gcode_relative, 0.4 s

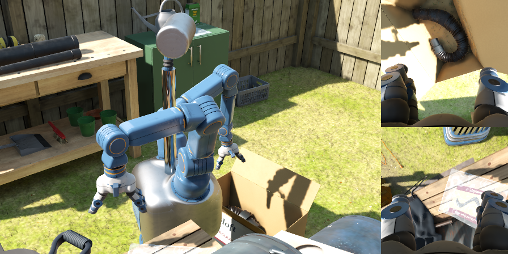R -300 -450 1024, 0 0 -100, 99 -17 0, 115, tips 0 -72 116, 15 70 117, -15 70 117. L 399 320 564, 18 -1 -98, -98 -1 -18, 115, tips 0 72 116, 15 -70 117, -15 -69 119. Camera -413 -1443 1805, 28 84 -47, 95 -31 1

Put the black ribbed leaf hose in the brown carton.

T2 G91 G1 X0.9 Y-0.1 Z-1.1
